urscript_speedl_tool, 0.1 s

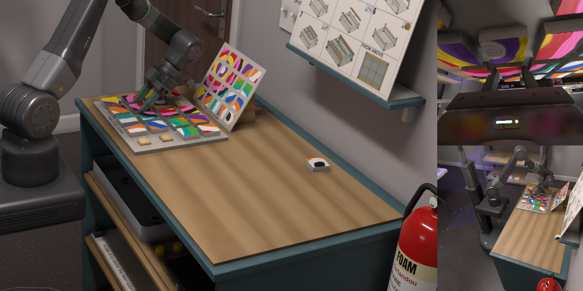R -169 864 1948, -57 76 -29, 45 0 -89, 49. Base. Camera 905, 3 45 89, 100 -7 0

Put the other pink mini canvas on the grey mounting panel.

speedl(in_tool([0.000, 0.000, 0.000, 0.00, 0.00, 0.00]), a=5)
rq_move(107)
set_base([0.000, 0.000, 0.00])
